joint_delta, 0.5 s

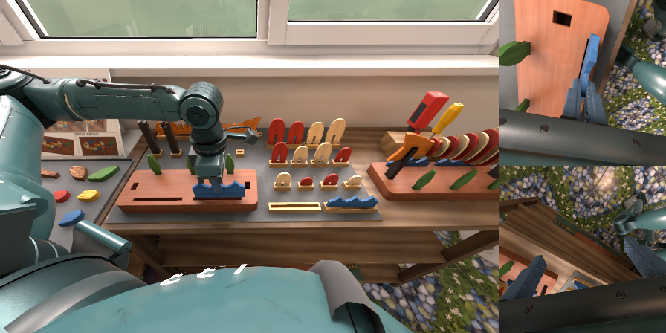R joints 143 83 -110 118 -68 115 -31, 312 -380 985, 1 0 -100, -94 35 -1, 110. L joints 98 60 -96 131 93 -88 4, 338 212 823, 0 0 -100, -92 -39 0, 7. Torso joints 243. Base. Head 22 45. Camera 104 31 1173, 66 27 -71, 38 -93 0

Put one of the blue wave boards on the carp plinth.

L487519491511481506491493 B500500500
